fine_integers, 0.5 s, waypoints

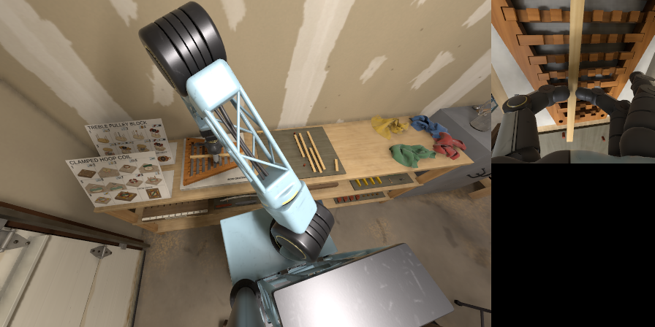R 623 186 105, 15 -4 -99, 97 -21 15, 9, tips 0 -18 158, 30 106 170, 0 14 160, -30 106 170. Base. Head -16 57. Camera 7 185 930, 52 -15 -84, -27 -96 0
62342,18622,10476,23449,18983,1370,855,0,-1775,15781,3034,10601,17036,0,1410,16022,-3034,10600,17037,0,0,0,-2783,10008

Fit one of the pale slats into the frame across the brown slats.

62565,21333,8279,22826,19839,1519,0,0,-1496,15596,3034,10627,17043,0,1009,15815,-3034,10626,17044,1,0,0,-2775,10007
